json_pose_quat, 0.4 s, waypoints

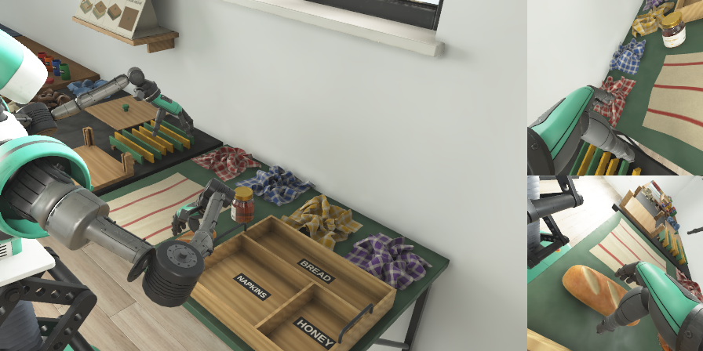R 414 -182 38, 1 0 -100, -7 100 0, 94, tips 15 -8 124, 21 101 125, 4 102 125, -12 102 122, -28 101 104. L 633 186 154, 0 0 -100, -77 64 0, 96, tips 15 12 123, 21 -106 124, 4 -106 125, -13 -107 122, -28 -104 102. Base. Camera -212 -1034 888, 62 58 -52, 70 -71 5
{"right": {"position": [0.414, -0.182, 0.038], "rotation": [0.003, -0.035, 0.999, -0.002], "gripper": 0.094, "thumb": [0.015, -0.008, 0.124], "index": [0.021, 0.101, 0.125], "middle": [0.004, 0.102, 0.125], "ring": [-0.012, 0.102, 0.122], "little": [-0.028, 0.101, 0.104]}, "left": {"position": [0.633, 0.186, 0.154], "rotation": [0.002, 0.422, -0.907, 0.000], "gripper": 0.096, "thumb": [0.015, 0.012, 0.123], "index": [0.021, -0.106, 0.124], "middle": [0.004, -0.106, 0.125], "ring": [-0.013, -0.107, 0.122], "little": [-0.028, -0.104, 0.102]}, "base": [0.000, 0.000, 0.000]}

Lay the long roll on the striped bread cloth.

{"right": {"position": [0.414, -0.182, 0.026], "rotation": [0.004, -0.034, 0.999, -0.002], "gripper": 0.093, "thumb": [0.015, -0.007, 0.124], "middle": [0.004, 0.101, 0.125]}, "left": {"position": [0.634, 0.187, 0.153]}}
